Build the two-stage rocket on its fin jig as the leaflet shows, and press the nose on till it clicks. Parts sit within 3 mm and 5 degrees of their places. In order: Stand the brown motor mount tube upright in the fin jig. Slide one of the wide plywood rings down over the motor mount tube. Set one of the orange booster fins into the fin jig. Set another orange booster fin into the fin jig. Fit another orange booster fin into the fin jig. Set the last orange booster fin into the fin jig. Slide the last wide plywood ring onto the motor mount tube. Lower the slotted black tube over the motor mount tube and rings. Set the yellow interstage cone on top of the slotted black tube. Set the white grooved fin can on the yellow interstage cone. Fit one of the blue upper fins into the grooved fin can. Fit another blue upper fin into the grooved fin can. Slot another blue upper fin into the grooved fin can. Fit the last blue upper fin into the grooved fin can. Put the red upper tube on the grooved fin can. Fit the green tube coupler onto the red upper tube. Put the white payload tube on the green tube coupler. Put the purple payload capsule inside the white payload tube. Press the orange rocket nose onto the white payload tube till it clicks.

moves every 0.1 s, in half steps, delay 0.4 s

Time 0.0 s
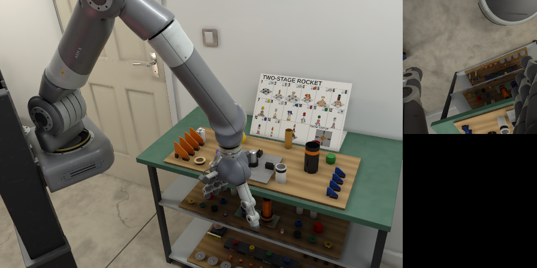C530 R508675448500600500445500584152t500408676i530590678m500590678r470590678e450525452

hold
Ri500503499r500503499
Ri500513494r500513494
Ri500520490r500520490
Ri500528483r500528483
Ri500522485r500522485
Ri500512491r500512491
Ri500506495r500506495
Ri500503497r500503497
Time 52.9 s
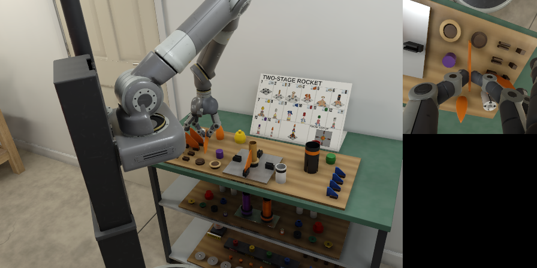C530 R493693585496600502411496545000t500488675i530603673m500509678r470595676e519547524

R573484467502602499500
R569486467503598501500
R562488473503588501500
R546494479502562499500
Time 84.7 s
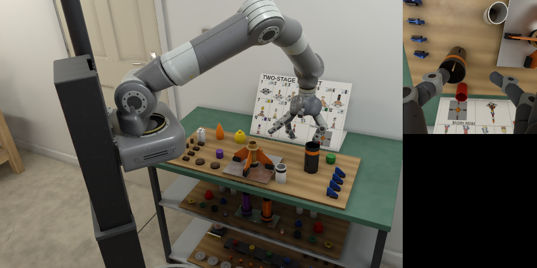C530 R588686552499600500416499554067t500454676i530622659m500544678r470621660e535561492

hold
R498510501
R498522501
R498536501
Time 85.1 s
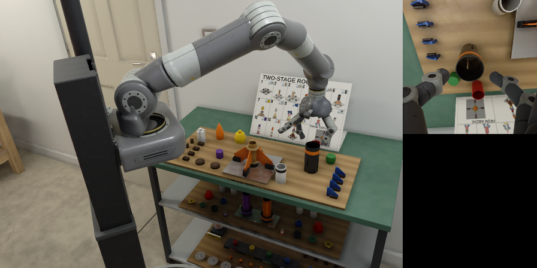C530 R592687551500600500420500560067t500454676i530622659m500544678r470621660e536562492

R499542503
R500534500
R500522500t500504500i500503497m500495500r500503497
R502510499t500505500
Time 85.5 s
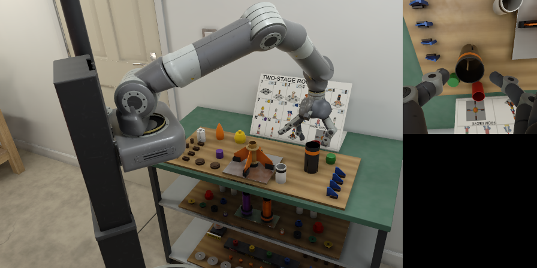C530 R592690551500600500420500560067t500454676i530622659m500544678r470621660e537565493

Rt500505500m500495500
Rt500505500i500503497m500494500r500504496
R497500499t500505500m500494500
Rt500505500m500494500
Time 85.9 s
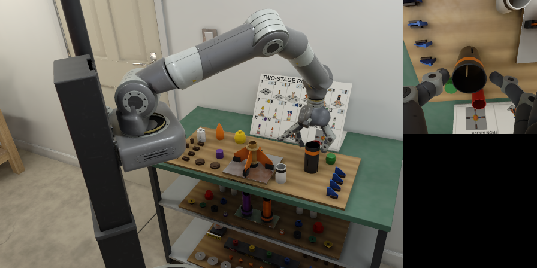C530 R592697552500600500420500560064t500455676i530622660m500542678r470621660e538568494

Rt500501500m500497499
Rt500505499i500502498m500491498r500503497
Rt500508498i500498502m500486496r500499501
Rt500510498i500494505m500485496r500495504
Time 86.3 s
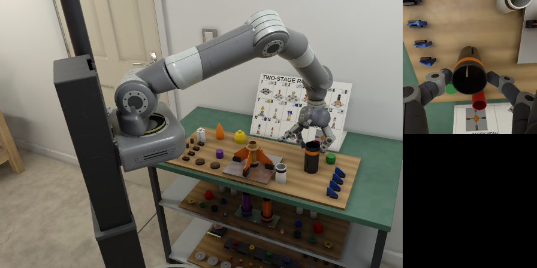C530 R592697551500600500420500560054t500460676i530621660m500537679r470620661e538568494

R500496500t500511498i500493506m500484496r500493505
R500486500i500492506r500493505
R498468501i500494504r500493505
R486442503500498500500i500495503r500492505e485462485
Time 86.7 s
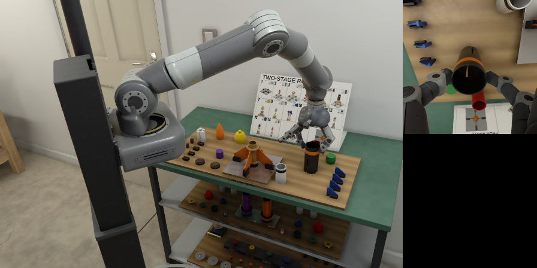C530 R592697551500600500420500560051t500461676i530619662m500535678r470618663e538568494

R467424507500494500500i500496503
R436430512500490500500i500494503
R409442518500486500500r500496502
R400450521501484502500i500499500r500496502
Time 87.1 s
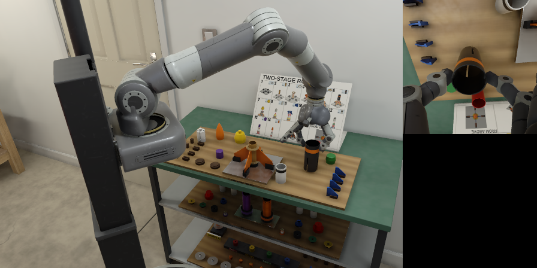C530 R592692552500600500420500560050t500461676i530610669m500534678r470610669e536563493

R399450519499484503500
R399450519499484503500i500508495r500496502
R398450522499484503500
R398450522499484503500e457450496
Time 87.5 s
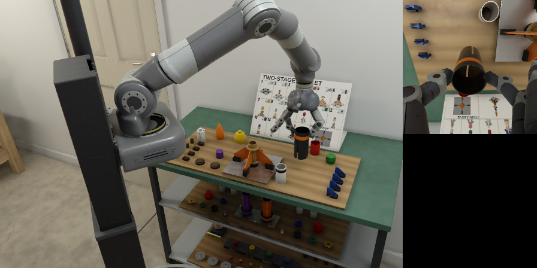C530 R576678555501600501415501553050t500461676i530600675m500534678r470603673e528547490

R400454521501484502500r500497501
R408468519501486502500
R422488516499488503500
R456510511r500498501
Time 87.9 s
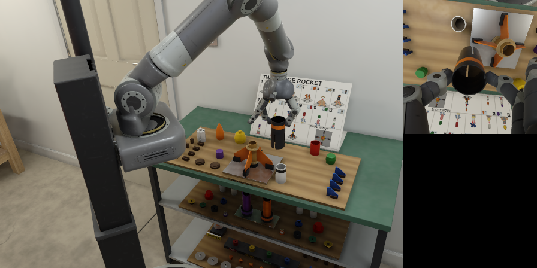C530 R554667559501600500409500542050t500461676i530603674m500534678r470599675e517534490

R487524505
R500518500501500502500
hold
R500500500
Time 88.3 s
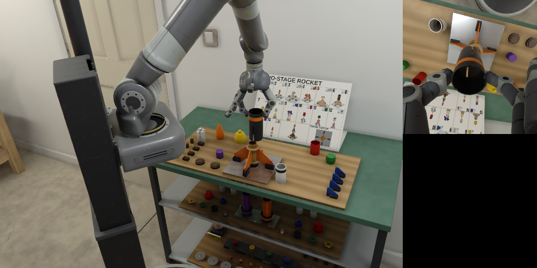C530 R537661563500600500406500533050t500461676i530603673m500534678r470596676e511528491

hold
hold
hold
R500512500499500498500
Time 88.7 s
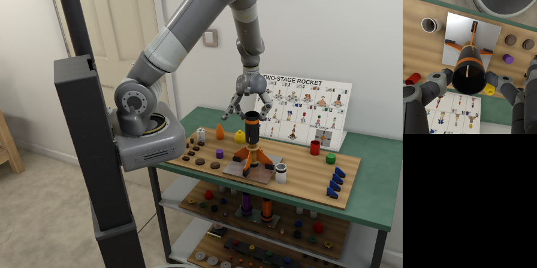C530 R535665564500600501405499533050t500461676i530603673m500534678r470595677e513530493

R500526500
R499532503499500498500
R501530502
R500524500
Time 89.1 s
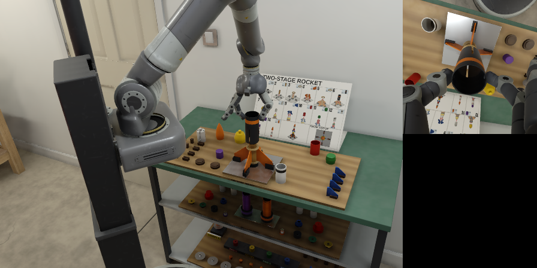C530 R535665564500600501405500533050t500461676i530603673m500534678r470595677e513530493

R499520498
R499518498
R500520500
R500530500
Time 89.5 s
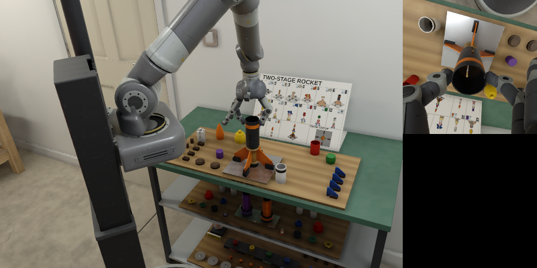C530 R535671564501600500405501532050t500461676i530603673m500534678r470595677e515533496

R500542500
R500552500
R500554500
R500542500
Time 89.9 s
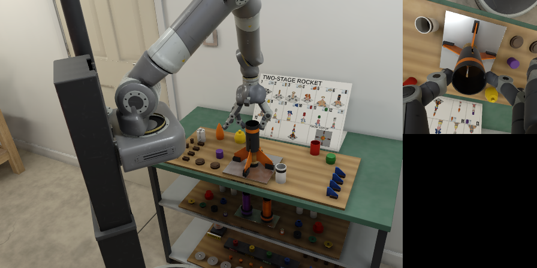C530 R535676564501600500405501532050t500461676i530603673m500534678r470595677e518536498

R500526500e513518507
R499512498
hold
hold
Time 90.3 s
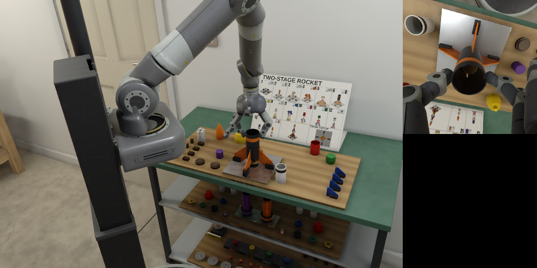C530 R535688564501600500405501533050t500461676i530603673m500534678r470595677e523542503

hold
Rt500505499i500502499m500492499
Rt500499500i500501500m500499500
Rt500498500m500501500
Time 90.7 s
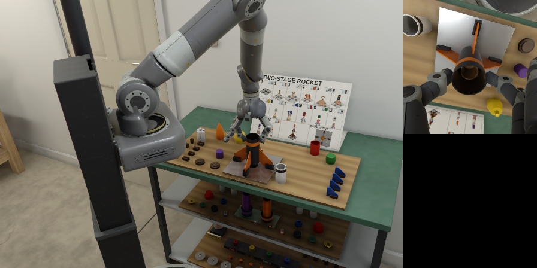C530 R535690564501600500405501532050t500461676i530603673m500534678r470595677e524544503

Rt500497500m500502500
Rt500497500i500499501m500503500
Rt500495500i500506497m500506500r500509496
Rt500496500i500513491r500517491
Rt500498500i500510493r500521487
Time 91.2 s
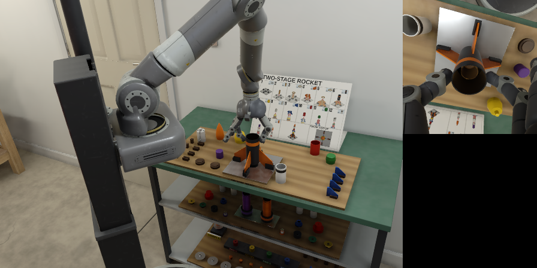C530 R535690564501600500405501532054t500459676i530603673m500537678r470595677e524543503

Ri500512490r500518487
Rr500512491
R500492500i500508494r500509493
R500476500i500506495
R499456510500496500500i500506495
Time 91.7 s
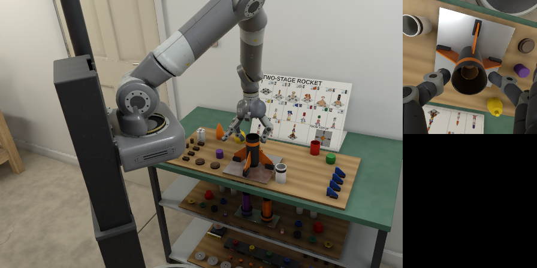C530 R535690564501600500405501532063t500455676i530612668m500542678r470613667e524544503

R496436525500490500500i500505496r500501499
R490454553500480500500
R484504584500468500500i500505496
R482544604498460501500i500505496
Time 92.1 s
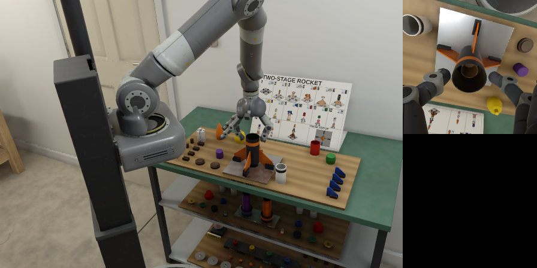C530 R535686564501600500405501532064t500455676i530617664m500542678r470624658e522541501

R483556610498458501500r500502498
R481556606500458500500
R481554602502458499500e514578579
R482554601502460499500
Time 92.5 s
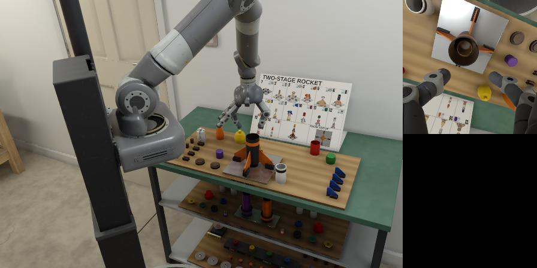C530 R533682578501600500401501514064t500455676i530621660m500542678r470623659e523545511

R484552595502462499500
R486542578502468499500r500503497
R490526553502480499500
R497512527502490499500
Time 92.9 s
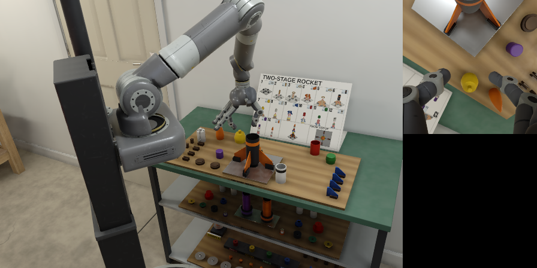C530 R529694601500600499402500481064t500455676i530625657m500542678r470623659e526562529

R499504510
hold
R500500500502500499500
hold
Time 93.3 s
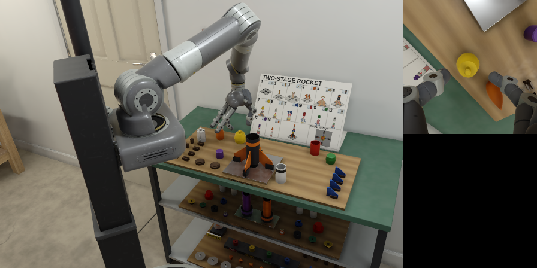C530 R526702617500600499408500462064t500455676i530625657m500542678r470623659e525572539

hold
R500514500
R500530500
R500550500
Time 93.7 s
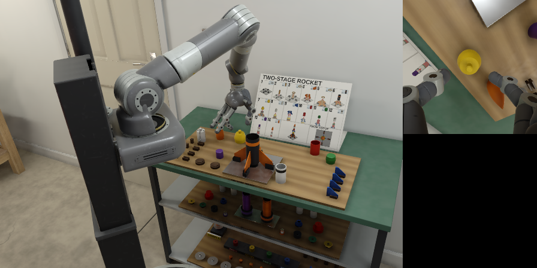C530 R526702617500600500408500461064t500455676i530625657m500542678r470622659e524572540

R502558499
R500548500
R500530500t500504500m500496500r500502498
R499514498t500505500m500495500
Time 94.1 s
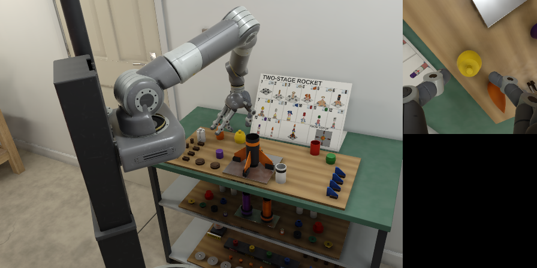C530 R526706617500600500408500461064t500455676i530625657m500542678r470622659e525574540

R500504500t500505500m500495500
Rt500505500m500495500
Rt500505500m500495500
Rt500505500m500495500
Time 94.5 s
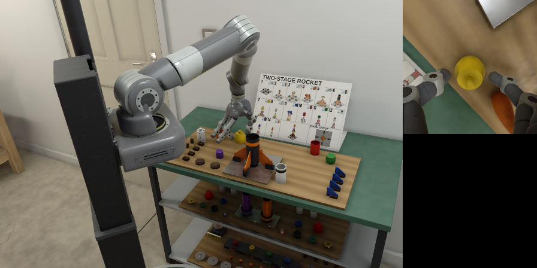C530 R526716617500600500408500461063t500456676i530625657m500542678r470622659e525581543

Rt500505500m500495500
Rt500502499m500497499
Rt500505499i500497503m500491498r500501499
Rt500508498i500493506m500486496r500497503
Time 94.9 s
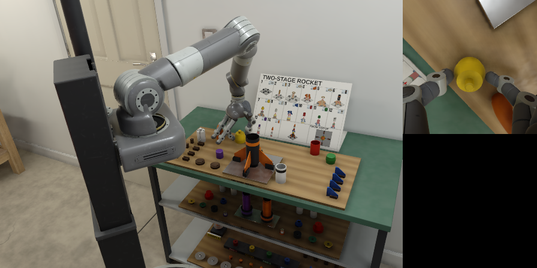C530 R526716617500600500408500461049t500463676i530625657m500535678r470621660e525581543

R500496500t500510498i500493506m500484496r500493506
R500484500t500511497i500492506r500492506e504492491
R500466500i500492506r500492506
R502434495i500492506r500494505
R500408488500504500500t500510498i500492505m500485496r500494504
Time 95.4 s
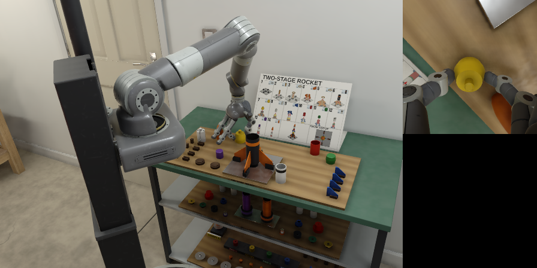C530 R526716617500600500408500461046t500463676i530619662m500533678r470618663e525581543

R505398468500516500500i500492505r500497502
R509404442499528503500i500493504
R517420418499540503500i500492504e504422420
R519438401498548501500e501428415
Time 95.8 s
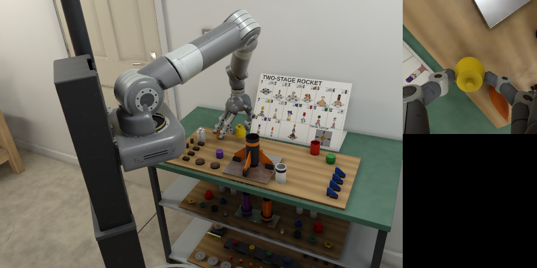C530 R526706617501600500408501461045t500464676i530611668m500533678r470611668e525576541

R518450392498552501500i500494503
R517452390499554503500i500494503
R519452389499554503500
R520456391499554503500
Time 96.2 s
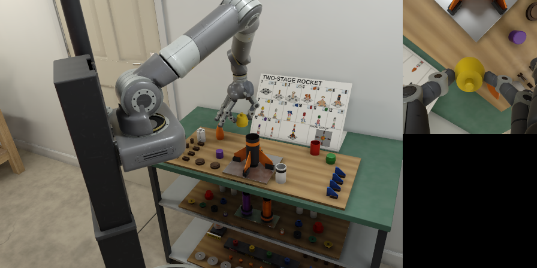C530 R529685600501600501401501489046t500464676i530600674m500533678r470605672e524553523

R519468401498550501500
R515484414498542501500
R509510450498526501500
R504526482
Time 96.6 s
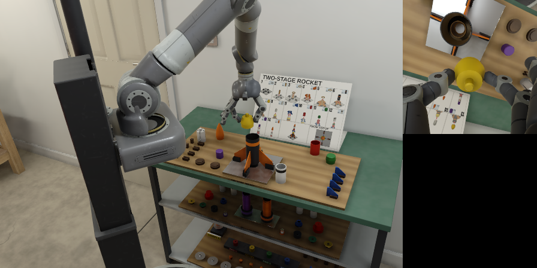C530 R533675576500600501405500530046t500464676i530595676m500533678r470605672e519538504

R502522499
hold
hold
hold
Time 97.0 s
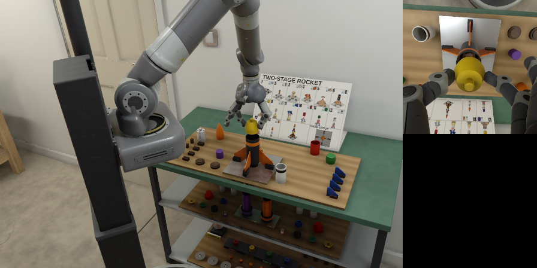C530 R535675563500600501413499549046t500464676i530595676m500533678r470605672e517534498

R500510500
R500518500
R499522498
R502520499
